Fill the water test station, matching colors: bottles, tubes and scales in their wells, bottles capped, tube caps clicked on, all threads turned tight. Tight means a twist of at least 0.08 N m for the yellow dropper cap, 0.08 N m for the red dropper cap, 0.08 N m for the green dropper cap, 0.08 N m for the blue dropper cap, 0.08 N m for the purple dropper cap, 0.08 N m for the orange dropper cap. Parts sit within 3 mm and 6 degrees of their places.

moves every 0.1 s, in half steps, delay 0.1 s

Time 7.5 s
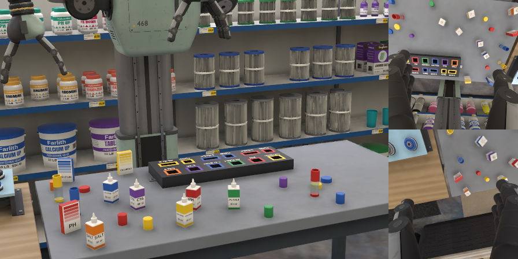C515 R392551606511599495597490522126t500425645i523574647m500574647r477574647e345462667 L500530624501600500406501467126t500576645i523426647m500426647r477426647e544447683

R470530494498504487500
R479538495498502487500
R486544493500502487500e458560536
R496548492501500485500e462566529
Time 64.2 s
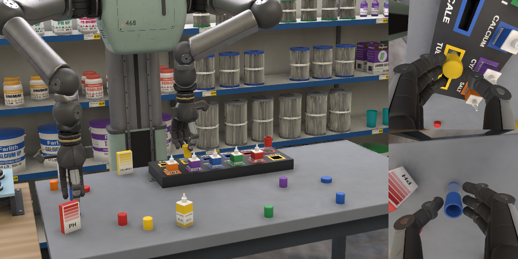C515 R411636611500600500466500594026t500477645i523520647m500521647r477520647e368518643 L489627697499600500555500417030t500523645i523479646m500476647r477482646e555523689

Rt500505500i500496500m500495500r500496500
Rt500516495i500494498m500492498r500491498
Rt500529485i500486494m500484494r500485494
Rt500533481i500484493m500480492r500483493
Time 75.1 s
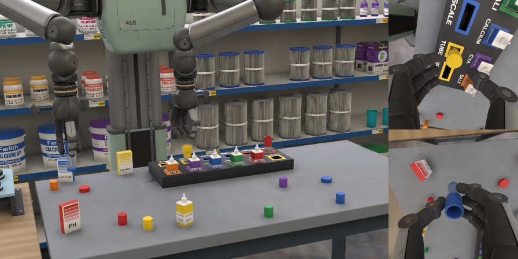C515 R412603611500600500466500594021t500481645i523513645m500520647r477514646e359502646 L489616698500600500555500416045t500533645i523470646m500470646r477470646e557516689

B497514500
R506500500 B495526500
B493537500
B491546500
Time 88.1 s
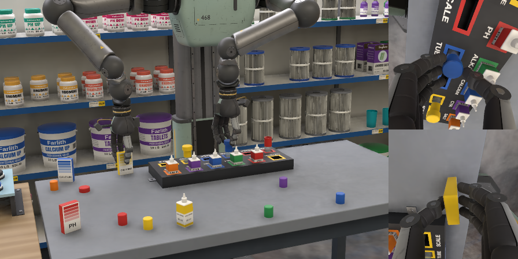C515 R436637697500600500456500590015t500482646i523514647m500515647r477515647e387516717 L524627708500600500555500416030t500523645i523481646m500476647r477481646e591524715

Rt500540473i500480490m500480490r500480490
Rt500541470i500477489m500478489r500478489
Rt500539472m500477489
R503500499t500538473r500477489 Lm500504499
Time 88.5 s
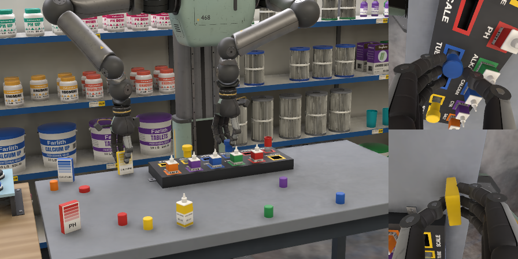C515 R436637697500600500456500590011t500485644i523514646m500514646r477514646e387516717 L524627708500600500555500416030t500523645i523481646m500476647r477481646e591524715

R503490499 L503506499t500499500m500501500
R503478499t500538474 Lt500501500m500499500
R503458499 Li500499500r500499500
R503436499 Lt500501500i500498500m500499500r500498500
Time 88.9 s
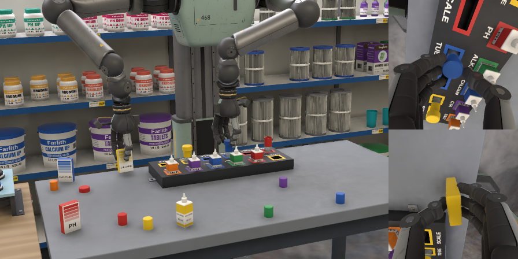C515 R436634697500600500456500590011t500485643i523514646m500514646r477514646e386515719 L524627708500600500555500416031t500523645i523481646m500475647r477481646e591524715

R506414496 Lt500502500m500499500
R516404497 Lt500504500i500496500m500497500r500496500
R549416493502504501500 Lt500506500i500494500m500495500r500493500
R585438487502510501500 L503502497m500497500
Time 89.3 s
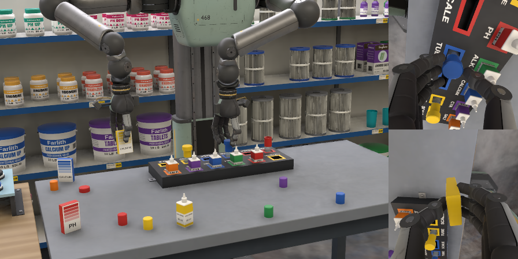C515 R438616697500600500456501590011t500485643i523514646m500514646r477514646e383512727 L524627708500600500555500416034t500525645i523479646m500474647r477479646e591525715

R610468481502512501500 L506492496t500503500i500496501m500499500
R617496479502512501500 L508482496i500497501m500501500
R610526483502510501500 L504480499
R594546486500510500500e570516425 L502484501t500497500i500502500m500502500r500501501
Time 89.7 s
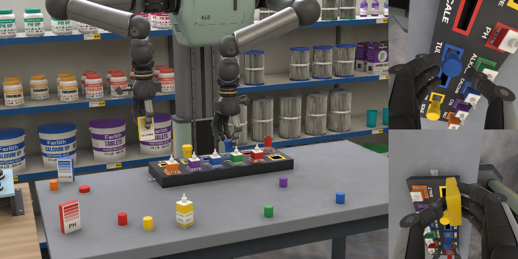C515 R459608694500600500463500593011t500485643i523514646m500514646r477514646e395511706 L525625708499600500555500416041t500530645i523473647m500471647r477473646e592523715

R560560491e550518454 L500490500t500494500i500506500m500506500r500505501
R527564496 L500496500t500491500i500509500m500509500r500508501
R507552498 Lt500489500i500511500m500511500r500511500
R501534498 L501504498t500488500i500511500m500512500
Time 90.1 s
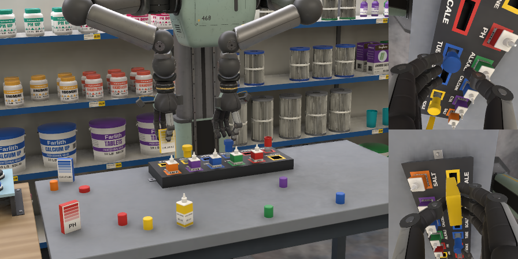C515 R473619692499600500468500595011t500485643i523514646m500514646r477514646e409516692 L525622708500600500555500416032t500525645i523477647m500476647r477476647e592522715

R503518499 Lt500494500i500506500m500506500r500507500
Li500502499r500502499
R503502497 L504506499t500492497i500505498m500505498r500506498
Rt500537475i500476488 L503506499t500498500i500502500m500503500r500503500
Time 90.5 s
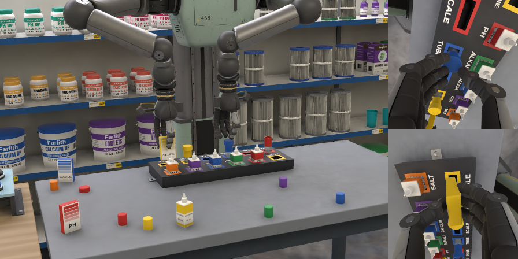C515 R473624692500600500467500595011t500485643i523514646m500514646r477514646e410518692 L525622709500600500555500416014t500516645i523486646m500485647r477485647e592522715

Lt500493497i500503499m500504498r500504499
Lt500489495i500505498m500506498r500506498
Lt500501500i500500501m500499500r500499500
Lt500504502m500498501r500498501
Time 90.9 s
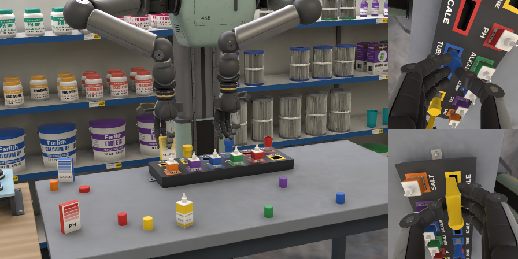C515 R472624692500600500467500595011t500485643i523514646m500514646r477514646e410518692 L525622709500600500555500416000t500508642i523490645m500491645r477491645e592522715

hold
Li500499500
R503504499
R504510499504500501500
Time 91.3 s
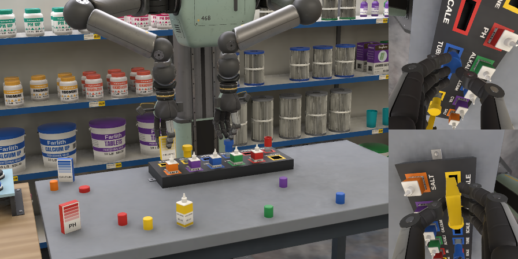C515 R472624692500600500467500595011t500485643i523514646m500514646r477514646e410518692 L525622709500600500555500416008t500513645i523488647m500488646r477488646e592522715

R506516500508502503500
R507518498507502504500
R505518498507500504500 L503506497
R503516499 L503508499
